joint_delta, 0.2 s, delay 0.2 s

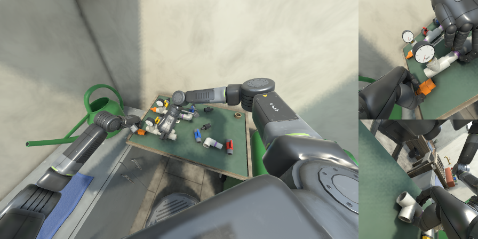R joints 80 35 -104 83 128 -57 -115, 439 -85 39, 23 25 -94, -74 68 0, 28, tips 15 25 124, 23 67 126, 6 68 125, -10 43 56, -22 42 51. L joints 46 25 -54 91 43 -65 10, 517 55 39, 0 1 -100, -77 64 0, 6, tips 16 -31 124, 16 -59 125, 6 -45 62, -10 -43 56, -22 -41 51. Torso joints 371. Base. Head -20 49. Camera 66 -28 599, 61 -23 -76, -35 -94 0

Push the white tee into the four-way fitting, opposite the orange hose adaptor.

R507485488486513505494485t502514497i499492498m500494498r500500500l501500500 L519478497458524508465494t502482494i503517494m500500500r500500500l500500500 B500500500
